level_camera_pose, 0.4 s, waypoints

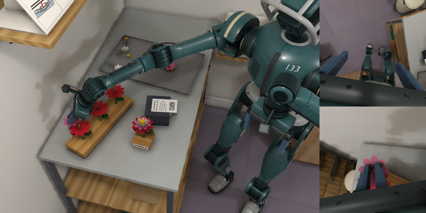R -361 1024 810, -60 80 -5, -9 -1 100, 12. L 307 797 561, 0 100 0, -69 0 73, 110. Base. Camera 1197, 0 76 65, 100 0 0
R410756452440580495491499600012 L577699390500600500431500573110 B500500500

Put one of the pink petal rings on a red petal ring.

R416756451441580495490499599000
